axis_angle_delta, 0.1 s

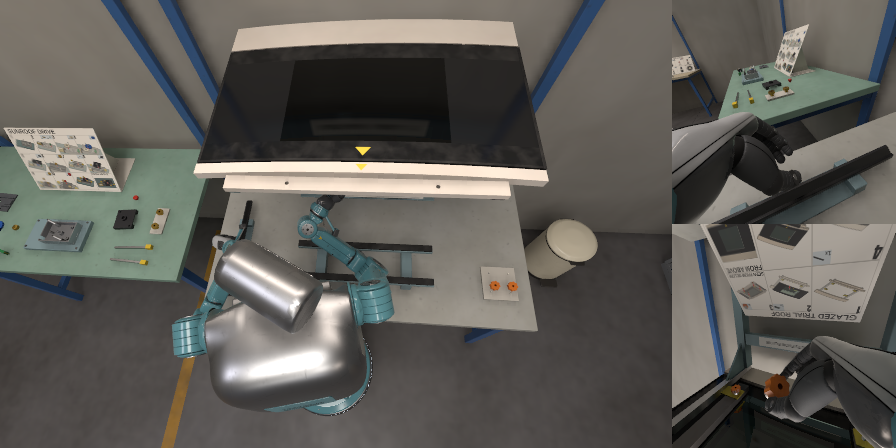R 460 -261 425, -4 -71 70, 94 -26 -22, 17, tips 15 24 124, 15 67 126, 6 45 63. L 483 245 130, 52 -12 -85, -24 -97 -1, 23, tips 15 -28 124, 22 -66 125, 4 -65 126. Base. Camera -134 -179 1336, 44 0 -90, -17 -98 -8

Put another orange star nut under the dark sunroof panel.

right position: 0.2 4.5 3.2; rotation: -0.95 0.30 -0.10 9.9; gripper: 0.2; thumb: 0.1 0.9 -0.1; index: 0.2 -0.9 -0.2; middle: 0.0 0.0 0.0
left position: 0.0 0.0 0.0; thumb: 0.0 -0.1 0.0; middle: 0.0 0.0 0.0
base: 0.0 0.0 0.0
